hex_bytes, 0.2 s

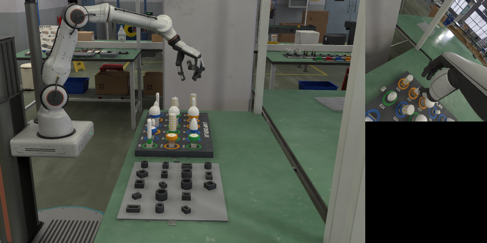R 37 417 1937, 1 100 0, 98 -1 21, 37, tips 21 37 176, 34 96 178, 9 96 178, -14 58 91, -31 56 83. Base. Camera 662, 0 32 95, 100 -1 0

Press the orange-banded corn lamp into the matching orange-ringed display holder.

66E6C773380E80391BBA28008008008008008008008008008007FF8158097FA80E800800800
